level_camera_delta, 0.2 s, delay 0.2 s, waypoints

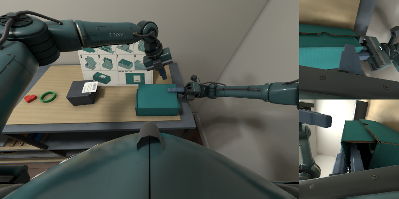R 99 403 370, -100 -1 1, 0 93 37, 8. L 69 349 411, 38 93 0, 93 -38 0, 0. Base. Head 0 52. Camera 511, 0 79 62, 100 0 0

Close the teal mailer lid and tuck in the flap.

R501500500501500501493 L486512479499500499500 B500500500 E499499
